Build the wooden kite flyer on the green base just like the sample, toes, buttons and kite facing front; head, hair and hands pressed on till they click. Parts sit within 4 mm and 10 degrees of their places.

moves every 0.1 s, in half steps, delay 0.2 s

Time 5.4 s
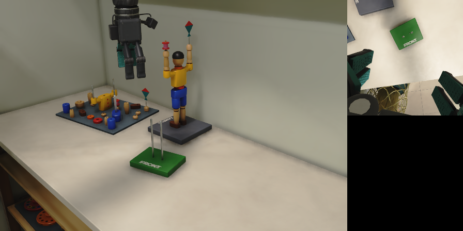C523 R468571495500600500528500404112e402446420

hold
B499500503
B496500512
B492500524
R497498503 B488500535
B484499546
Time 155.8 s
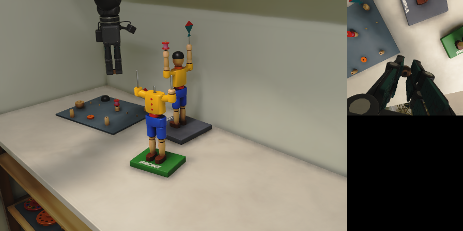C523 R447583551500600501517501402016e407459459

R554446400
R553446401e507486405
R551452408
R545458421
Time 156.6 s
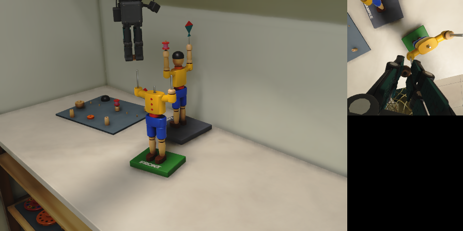C523 R469562512500600500517500402016e409452422

R502516499
R498510501
hold
hold
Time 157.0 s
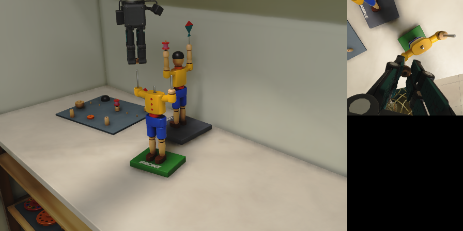C523 R471564509500600500517500401016e410452421

R500500500
hold
hold
hold
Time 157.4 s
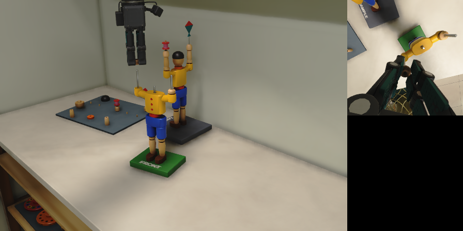C523 R470565509500600500517500401016e410452421

hold
R496500501
hold
hold
hold
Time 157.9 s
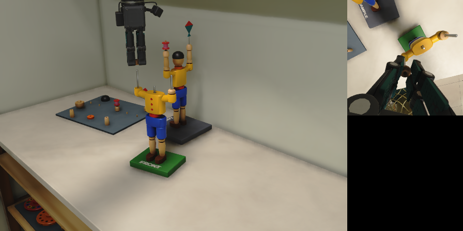C523 R470565509500600500517500401016e410452421

R498506501
R498512501
R498514501
R498514501
R498514501e510506498
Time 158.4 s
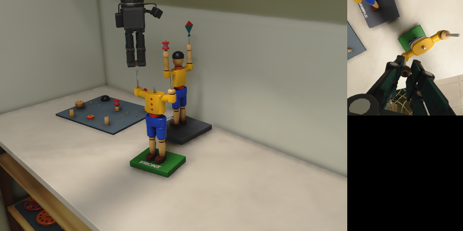C523 R470566509500600500517500401016e410452422

R498512501e510506498
R500514500
R498514501
R498510501
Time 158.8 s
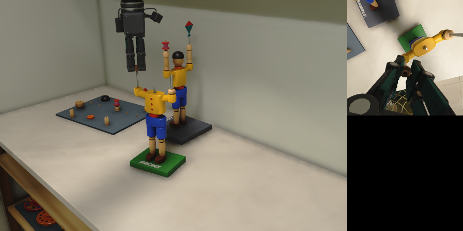C523 R470570509500600500517500401016e412453422

hold
hold
hold
R498516501
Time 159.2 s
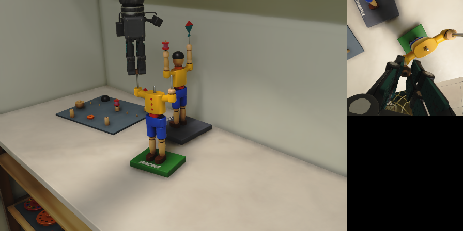C523 R470572509500600500517500401016e413454423

R498534501
R500542500
R500538500
R498528501
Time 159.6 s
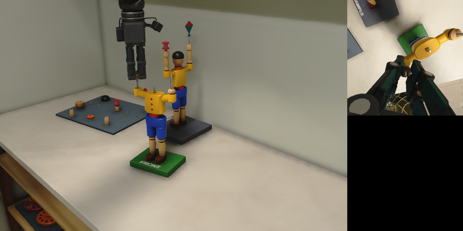C523 R470577510500600499517499401016e414455425

R498516501
R498508501
R498502501500500500510
hold
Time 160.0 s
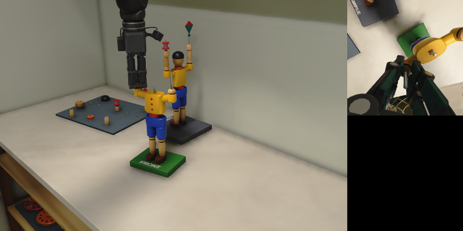C523 R470582510500600500517500401016e416456427

hold
hold
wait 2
R500476500
R500452500e489490476
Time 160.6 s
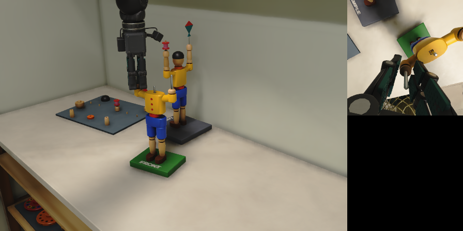C523 R470583510500600500517500401026e416456428

R497434499
R498428501
R493442511
R487462522500498500500
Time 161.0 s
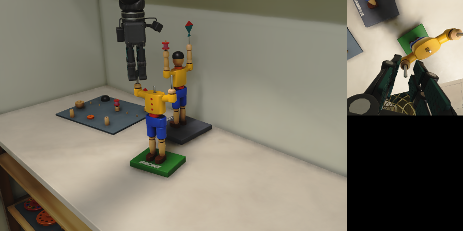C523 R470574509500600500517500401026e413454424

R476494539
R467520555500498500500e504506544
R458548571500496500500
R453566580500494500500
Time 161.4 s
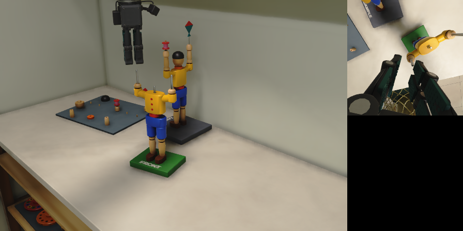C523 R467565514500600500518500402026e409452425

R447574582
R447576582502496499500
R448576584503496501500e507532587
R448576584503494501500e507538587
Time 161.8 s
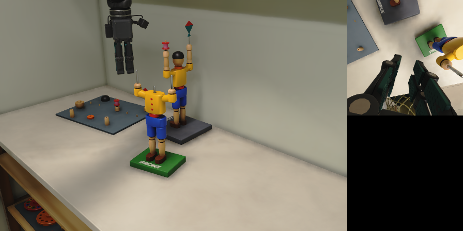C523 R457578531500600499521499402026e410455442

R450576583e500538592
R448576584502496499500e497542593
R448574584502494499500e494546592
R452574582e491548589
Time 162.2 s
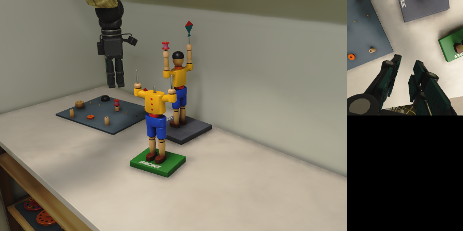C523 R446596550500600499525500403026e411463463

R452576578502496499500e490552587
R455578573502496499500
R465580556
R480578533503498501500
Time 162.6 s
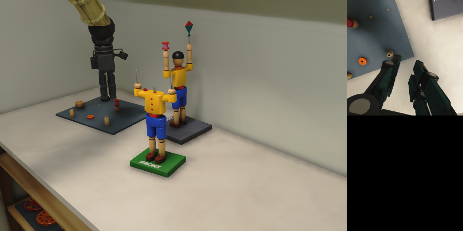C523 R435612568500600499528499404026e409474484

R491560516
R498538505
R500518500
R499508498
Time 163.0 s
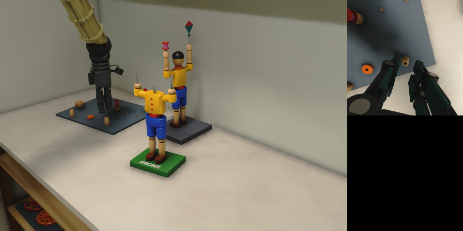C523 R430629577499600500530500405026e408484496

hold
hold
hold
R502520499
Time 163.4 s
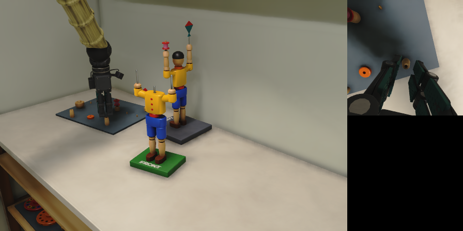C523 R430632577500600500530500405026e409486498

R504540500
R503546501
R500538500
R499522498499500498500
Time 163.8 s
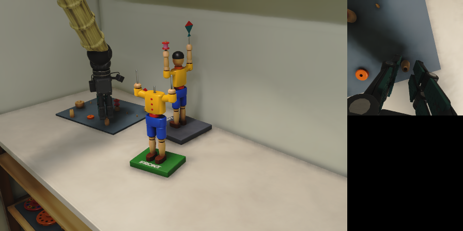C523 R430636577500600500530500405026e409489499

R499510498e505508502
Re507504497
hold
hold
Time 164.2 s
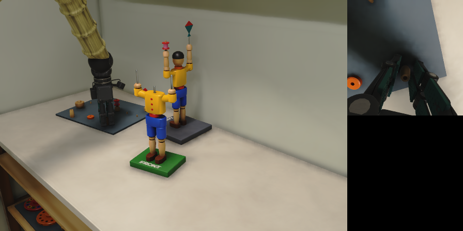C523 R430642577500600500530500405026e410492502

hold
R500498500500500500482
hold
hold
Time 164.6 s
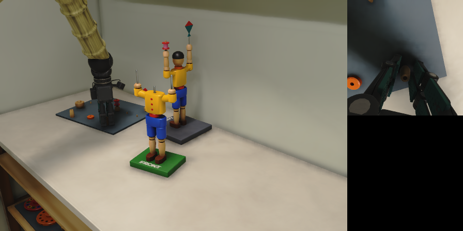C523 R430642577500600500530500405026e411492502

R498500501
hold
R500500500500500500494
R500490500
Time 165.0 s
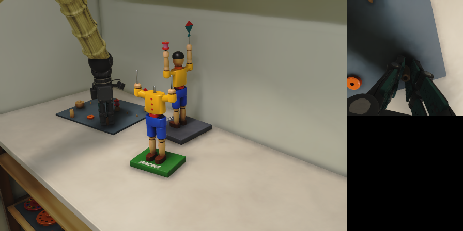C523 R431642577500600500530500405013e411492502

R500476500
R502454495
R508432488
R522418473
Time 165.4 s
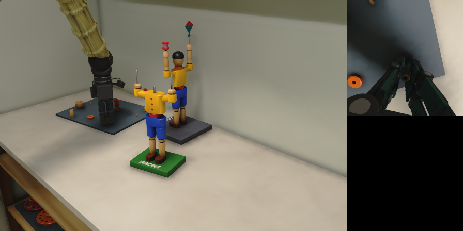C523 R431639577500600500530500405013e410491501

R539416451
R552420433
R558424427e528452410
R560426422
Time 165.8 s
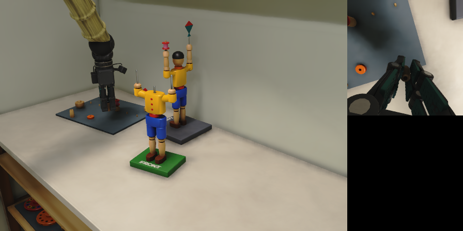C523 R436623570501600500530500404013e410480489

R562426421
R563426423
R563426423
R562426421e518472406
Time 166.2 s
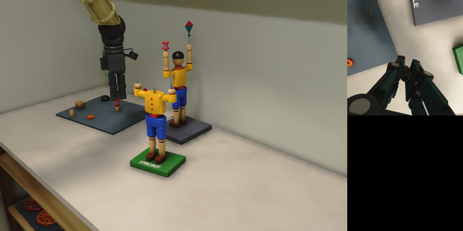C523 R449606553500600501530501405013e415469469

R562426421e515476404
R564426420
R565424422
R565426422
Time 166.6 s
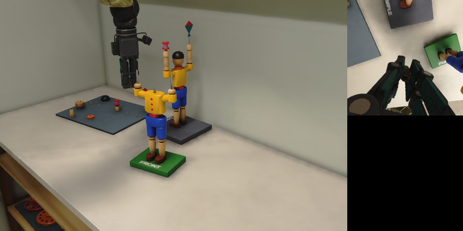C523 R463589536500600501530501405013e419462448

R566432420e508492418
R568440415
R571446411
R566452420
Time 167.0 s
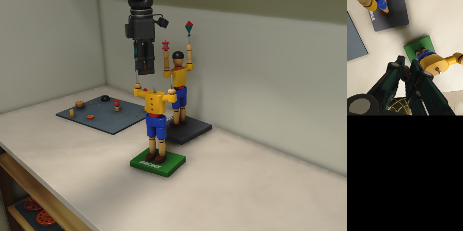C523 R477573518500600501530501404013e420459428

R557458430e509508445
R544472447e510508458
R530490465e507506478
R515506484e504504494
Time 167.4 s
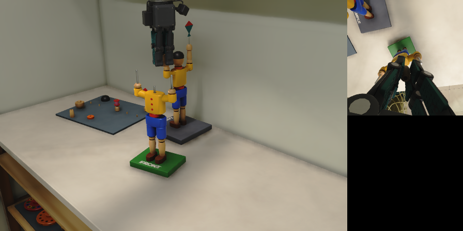C523 R491563500500600501530501404013e421460413

R504516494e505504502
R499514498e503504503
R500508500e503502501
R500504500e503502501
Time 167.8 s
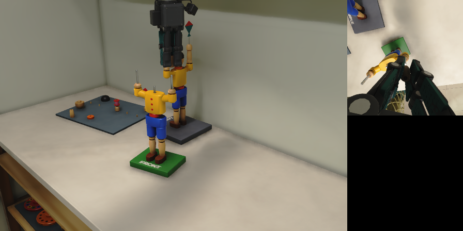C523 R495563495500600500530500404013e423461410

hold
hold
hold
R498506501
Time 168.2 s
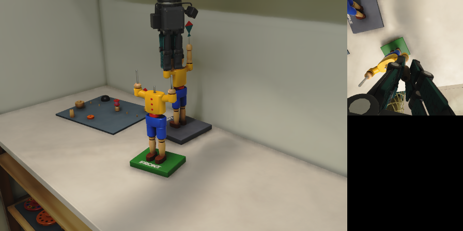C523 R495565495500600500530500404013e423461410

R499512503
R499516503
R499514503
R498512501
R497512499
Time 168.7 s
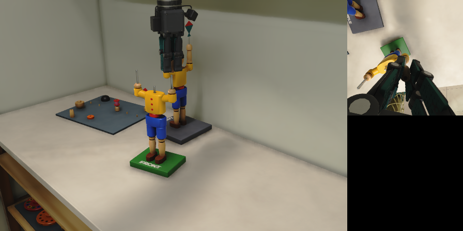C523 R495567495500600500530500404013e424462411

R497514499
R498516501
hold
R498502501
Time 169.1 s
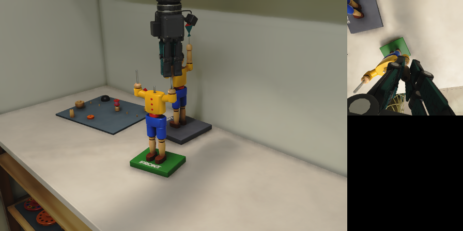C523 R495570495500600500530500404013e424462412

hold
hold
R498518501
R500536500
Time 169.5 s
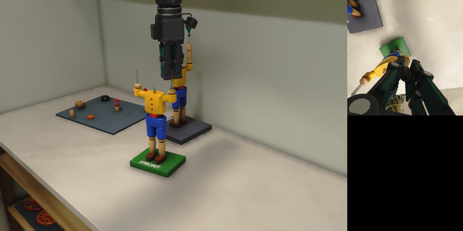C523 R495572495500600500530500404013e425463412

R500536500
R498522501
R498508501
R498500501500500500511
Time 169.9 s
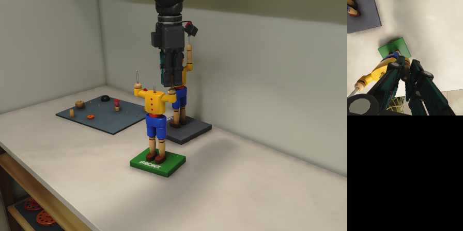C523 R495578495500600500530500404013e426464414

hold
hold
hold
hold
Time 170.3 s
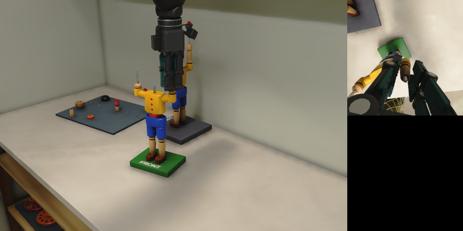C523 R495579495500600500530500404024e427465414

hold
R498476501
R498454501e489490483
R498438501
R497438503
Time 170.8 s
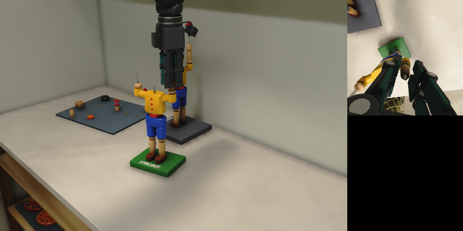C523 R495575495500600500530500404024e426464414

R484456515
R470478528
R452494548
R433504566e481486539
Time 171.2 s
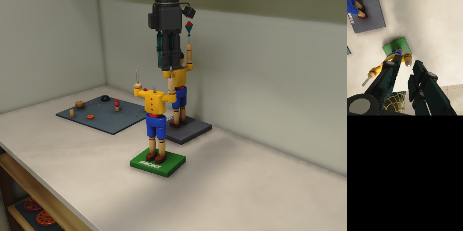C523 R493564497500600500530500404024e422461412

R418508578e480486548
R412510584e474484557
R412526584e475488565
R417542580e481496569
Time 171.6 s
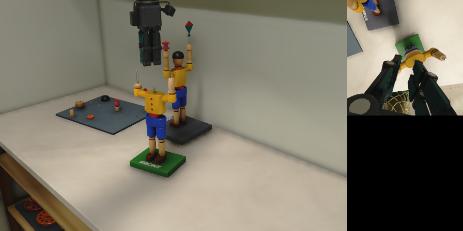C523 R478565512500600499530499404024e418457421

R421554579e484502572
R422558576e486506576
R422560576e485508578
R420560577e483512581
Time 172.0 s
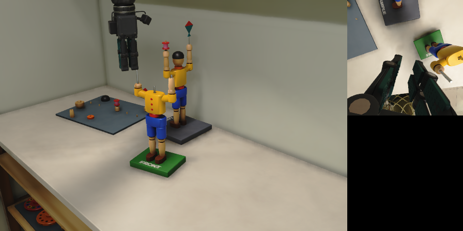C523 R460575530500600499530499404024e413456437

R422560576
R422560576
R422560576503502501500
R420560577e476526584
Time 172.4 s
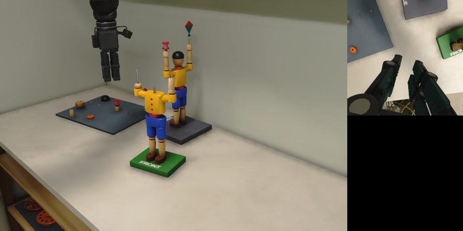C523 R442589547500600499530499404024e408458456

R422560576e476530584
R424560576e470534584
R423560578e466538585
R421560579e465542584
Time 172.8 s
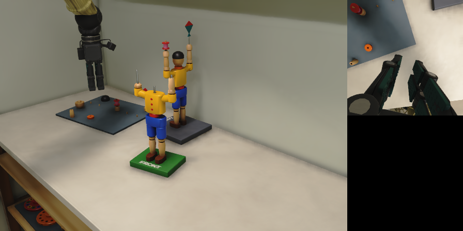C523 R425602565500600499529499404024e402464476

R423560578e463544582
R424560576e459548579
R425558573502500499500e460550575
R429554572
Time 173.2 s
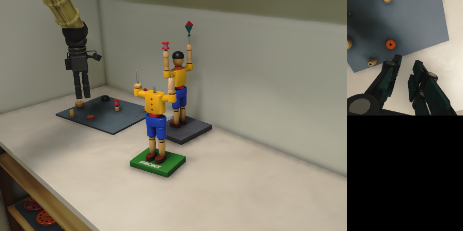C523 R408616582500600499529499404024e394473495

R443544558
R457534544
R476526526
R491520510
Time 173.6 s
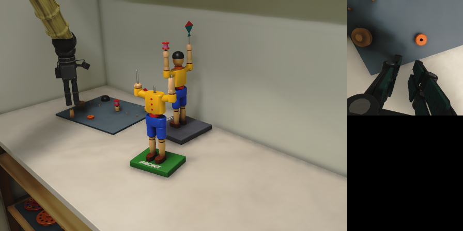C523 R393627596500600499529499404024e385484510

R499514503
R500508500
hold
hold
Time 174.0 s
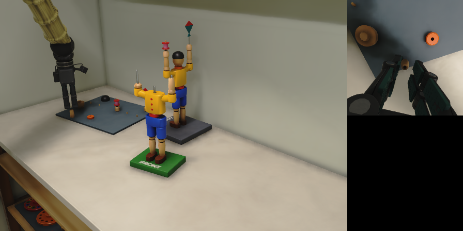C523 R391631598500600500529500404024e383488515

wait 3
R502500499
hold
R500500500
hold
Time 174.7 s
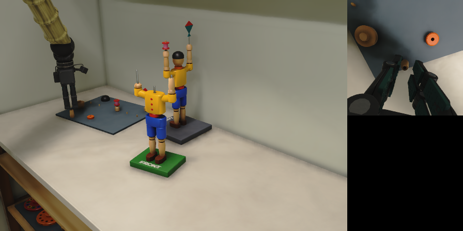C523 R392632598500600500529500404024e383488515

hold
R498520501
R496540500
R496546500
R498536501
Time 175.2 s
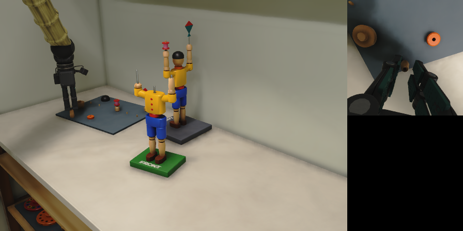C523 R391635598500600500529500404024e383489515

R500522500
R499510498
hold
hold
